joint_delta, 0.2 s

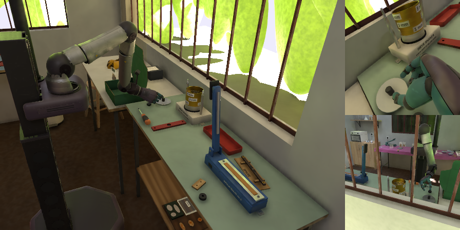R joints -13 72 20 102 38 -69 48, 602 185 66, 72 42 -55, 50 -87 0, 22, tips 15 21 124, 16 73 125, 6 44 74, -10 40 66, -21 39 59. Torso joints 775. Base. Camera -1 -1207 803, 39 77 -50, 90 -43 3

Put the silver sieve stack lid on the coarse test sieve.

R489544496429503521482501t500500500i500500500m500500500r500500500l500500500
